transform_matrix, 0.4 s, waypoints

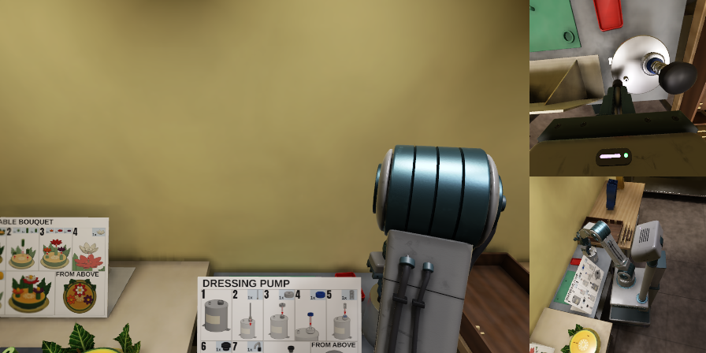R 426 -223 221, -1 0 -100, -11 -99 0, 11. Base. Camera 14 140 813, 87 -9 -48, -11 -99 0
matrix: 0.994 -0.109 -0.006 0.426 -0.109 -0.994 0.000 -0.223 -0.006 0.001 -1.000 0.221; gripper: 0.011
base: 0.000 0.000 0.000

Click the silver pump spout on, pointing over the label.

matrix: 0.994 -0.109 -0.007 0.424 -0.109 -0.994 0.000 -0.238 -0.007 0.000 -1.000 0.215; gripper: 0.000
base: 0.000 0.000 0.001
